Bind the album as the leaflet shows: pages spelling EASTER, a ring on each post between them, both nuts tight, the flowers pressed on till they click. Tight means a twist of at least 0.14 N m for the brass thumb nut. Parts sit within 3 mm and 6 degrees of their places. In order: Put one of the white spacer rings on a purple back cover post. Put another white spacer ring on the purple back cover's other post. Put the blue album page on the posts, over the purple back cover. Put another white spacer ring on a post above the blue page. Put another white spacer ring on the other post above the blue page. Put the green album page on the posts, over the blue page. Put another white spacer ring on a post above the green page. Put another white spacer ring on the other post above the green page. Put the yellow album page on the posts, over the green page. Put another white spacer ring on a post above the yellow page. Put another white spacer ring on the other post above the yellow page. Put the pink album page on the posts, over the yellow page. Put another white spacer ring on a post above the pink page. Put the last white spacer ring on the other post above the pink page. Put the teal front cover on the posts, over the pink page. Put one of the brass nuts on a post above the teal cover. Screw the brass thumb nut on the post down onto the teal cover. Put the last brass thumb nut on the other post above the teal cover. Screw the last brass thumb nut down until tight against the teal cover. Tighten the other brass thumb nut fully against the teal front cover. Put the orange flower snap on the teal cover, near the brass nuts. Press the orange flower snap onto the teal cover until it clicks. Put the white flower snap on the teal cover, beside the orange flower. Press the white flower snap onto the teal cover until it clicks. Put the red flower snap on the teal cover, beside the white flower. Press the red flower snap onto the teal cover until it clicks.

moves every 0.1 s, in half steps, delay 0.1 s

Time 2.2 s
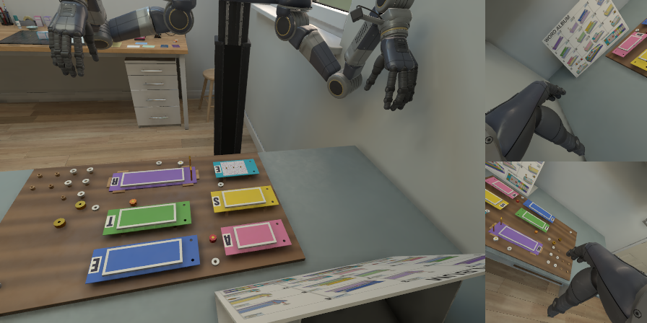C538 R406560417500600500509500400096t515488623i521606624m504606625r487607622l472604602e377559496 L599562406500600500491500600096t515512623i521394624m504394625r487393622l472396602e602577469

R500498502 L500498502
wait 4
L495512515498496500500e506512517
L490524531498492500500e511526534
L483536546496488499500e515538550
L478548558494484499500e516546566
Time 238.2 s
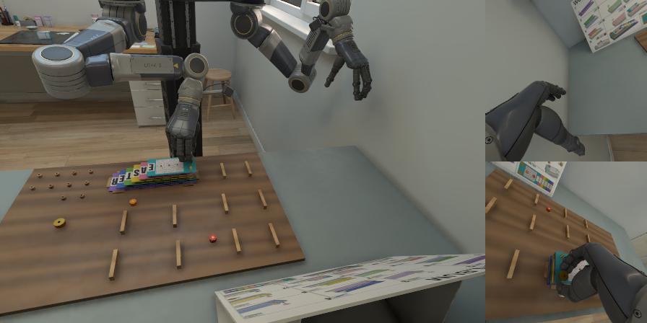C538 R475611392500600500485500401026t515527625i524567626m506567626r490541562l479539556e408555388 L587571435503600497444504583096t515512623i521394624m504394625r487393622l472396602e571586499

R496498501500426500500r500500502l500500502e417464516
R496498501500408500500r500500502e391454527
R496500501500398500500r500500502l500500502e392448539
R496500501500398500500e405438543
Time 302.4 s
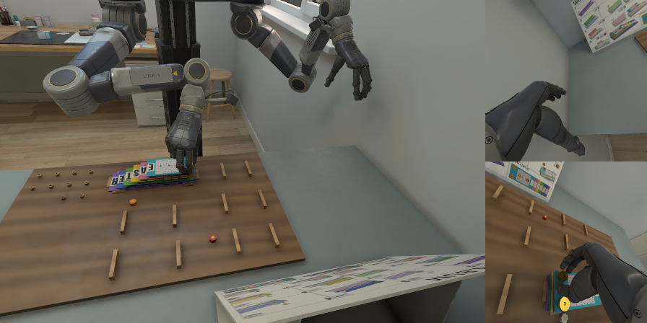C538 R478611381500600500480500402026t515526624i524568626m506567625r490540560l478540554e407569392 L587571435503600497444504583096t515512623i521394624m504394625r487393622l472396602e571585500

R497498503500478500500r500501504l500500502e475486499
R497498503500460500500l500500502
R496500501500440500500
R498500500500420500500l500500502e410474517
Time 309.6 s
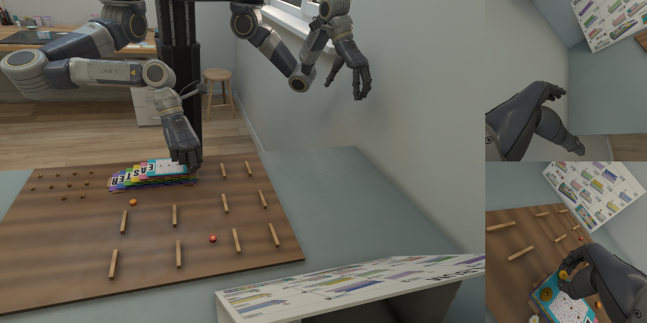C538 R477611381500600500550500413014t515533624i524562626m507563625r490540558l479540553e385564398 L587571435503600497444504583096t515512623i521394624m504394625r487393622l472396602e571585500

R500498502498588502500m500495498r499501499l500501499
R498498502498568502500t502511497i499494499m500496499e581516487
R498498502500540502500t501504499i499498500m500498500r500501500
R498498500500516502500t500499500i500501500m500501500r501499500l500499501
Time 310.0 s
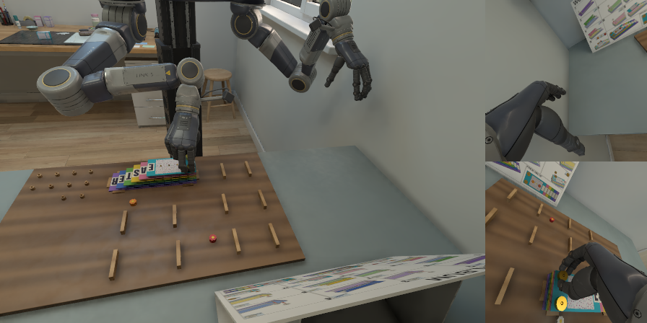C538 R478611381500600499487499401014t514533624i524562625m506562625r490542557l478542551e404570393 L587571435503600497444504583096t515512623i521394624m504394625r487393622l472396602e571585500

Rt500498500i500502499m500502499
Rt500497500i500503499m500503499
Rt500497500i500504500m500504500
Ri500503500m500502500
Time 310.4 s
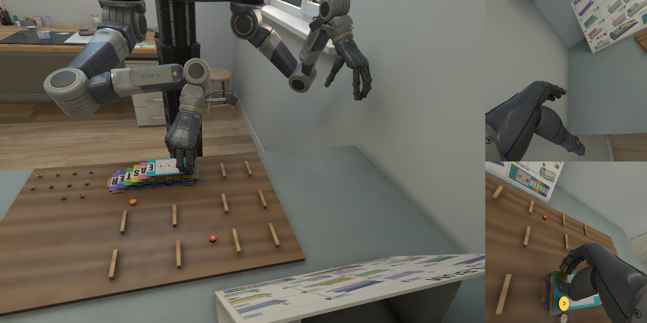C538 R477611380500600499480499402019t514530624i524564625m506564624r491541557l478541552e407570393 L587571435503600497444504583096t515512623i521394624m504394625r487393622l472396602e571585500

Rt501497500r499500503l501499502
R498500502500494500500r499499504l501499504
R498500502500484500500m500501501r499500507l500499503
R498498500500466498500r500500505
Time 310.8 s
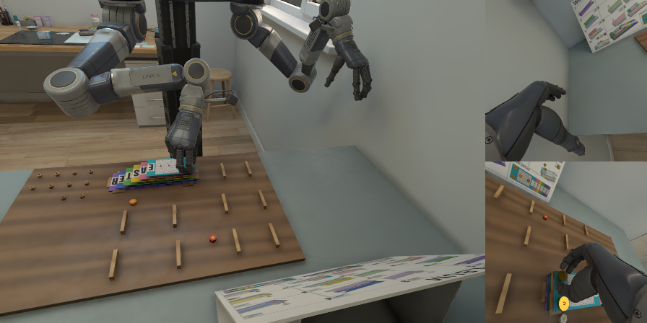C538 R478611381499600500482500402025t515527624i524567625m506566625r490540559l479540554e407570393 L587571435503600497444504583096t515512623i521394624m504394625r487393622l472396602e571585500

R498498500502446498500l500500502e438480507
R496500501502422500500r500500502
R496500501500404500500r500500502e400470527
R496498501500400500500l500500502
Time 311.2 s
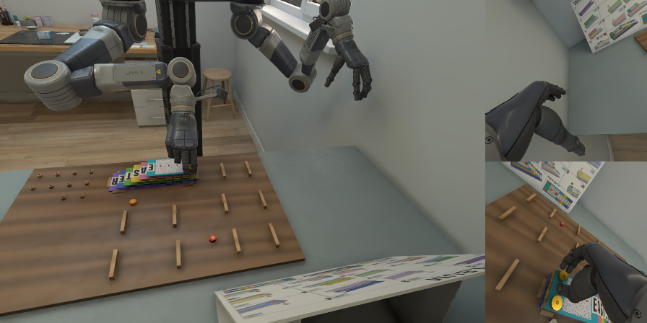C538 R478611380500600500522500402026t515526624i524567625m506568626r490540564l478539557e394566395 L587571435503600497444504583096t515512623i521394624m504394625r487393622l472396602e571585500

R497498503500404500500e423448524
R498498500502412498500e444440516
R498498498502420498500l501500501
R498498498502426498500
